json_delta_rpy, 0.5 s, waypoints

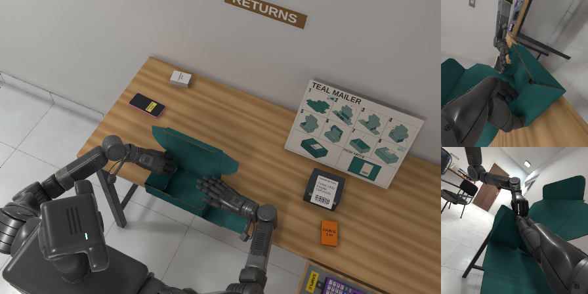R 472 -124 807, 0 59 -81, 15 80 58, 28, tips 50 105 74, 27 144 96, 4 153 102, -18 145 97, -40 122 86. L 499 95 858, 50 -14 -86, 2 99 -15, 41, tips 16 -14 125, 21 -70 125, 4 -71 125, -12 -67 122, -27 -69 109. Base. Camera -139 -363 2257, 49 19 -85, 43 -90 5

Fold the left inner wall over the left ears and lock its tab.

{"right": {"position": {"x": -2.4, "y": -1.0, "z": -10.6}, "rotation": {"roll": -1.1, "pitch": 2.3, "yaw": -0.3}, "grip": 0.31, "thumb": {"thumb_x": 0.4, "thumb_y": -1.0, "thumb_z": 1.8}, "index": {"index_x": 0.1, "index_y": 0.1, "index_z": -0.1}, "middle": {"middle_x": 0.0, "middle_y": 0.1, "middle_z": -0.1}, "ring": {"ring_x": -0.1, "ring_y": 0.0, "ring_z": 0.0}, "little": {"little_x": -3.2, "little_y": -8.4, "little_z": 7.3}}, "left": {"position": {"x": 4.0, "y": -1.1, "z": -17.6}, "rotation": {"roll": 18.0, "pitch": -9.7, "yaw": 0.1}, "grip": 0.17, "thumb": {"thumb_x": 0.5, "thumb_y": -11.7, "thumb_z": -1.5}, "index": {"index_x": 0.0, "index_y": 7.5, "index_z": -0.7}, "middle": {"middle_x": 0.0, "middle_y": 7.0, "middle_z": -0.5}, "ring": {"ring_x": 0.0, "ring_y": 6.6, "ring_z": 0.0}, "little": {"little_x": 0.0, "little_y": 6.5, "little_z": 0.0}}, "base": {"forward": 0.0, "left": -0.1, "turn_left": 0.0}}
